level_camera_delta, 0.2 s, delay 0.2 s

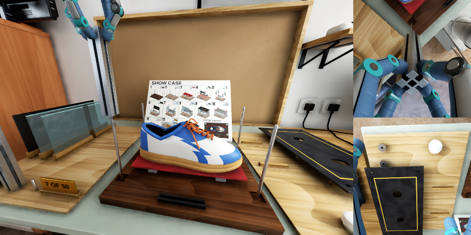R 384 0 119, 1 100 1, -58 0 81, 126, tips 0 -71 123, 96 0 108, 0 71 123, -96 0 109. L -143 -79 249, 0 100 0, 99 0 -16, 17, tips 0 15 121, 15 0 121, 0 -15 121, -15 0 121. Base. Head 12 17. Camera 263, 0 30 96, 100 0 0

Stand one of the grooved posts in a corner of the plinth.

R500500500i500500500m500500500r501500501 L500514500500500500485t500485492i477500485m500522486r523500485 B500500500 E501500
